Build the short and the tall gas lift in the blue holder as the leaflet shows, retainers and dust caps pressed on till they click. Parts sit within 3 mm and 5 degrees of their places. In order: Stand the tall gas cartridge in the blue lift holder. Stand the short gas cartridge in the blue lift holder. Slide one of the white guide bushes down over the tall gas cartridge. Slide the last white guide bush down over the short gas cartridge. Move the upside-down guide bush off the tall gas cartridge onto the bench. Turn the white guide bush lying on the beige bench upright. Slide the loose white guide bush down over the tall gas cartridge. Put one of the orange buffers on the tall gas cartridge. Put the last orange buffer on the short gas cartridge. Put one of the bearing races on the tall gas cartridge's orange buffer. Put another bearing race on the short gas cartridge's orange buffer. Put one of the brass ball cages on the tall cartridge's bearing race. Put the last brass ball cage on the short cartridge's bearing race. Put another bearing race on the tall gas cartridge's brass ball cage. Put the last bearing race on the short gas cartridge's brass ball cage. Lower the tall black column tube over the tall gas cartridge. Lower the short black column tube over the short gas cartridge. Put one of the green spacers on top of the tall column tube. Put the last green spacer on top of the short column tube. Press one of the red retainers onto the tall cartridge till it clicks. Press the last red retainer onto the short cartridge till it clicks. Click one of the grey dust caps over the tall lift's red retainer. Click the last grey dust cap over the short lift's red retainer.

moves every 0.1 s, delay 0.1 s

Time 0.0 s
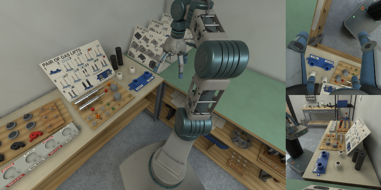C551 R537604388500600500408500460160t500407658i593500658m500593658r407500658e548548320 E477551

hold
B500500496
B500500485
B500500470
R501500500 B500500456
B500500445
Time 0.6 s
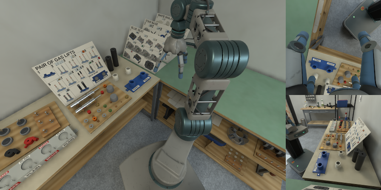C551 R537604388500600500408500460160t500407658i593500658m500593658r407500658e547548320 E477551

R501500500 B500500436
B500500431
R501500500 B500500429
B500500429
B500500433
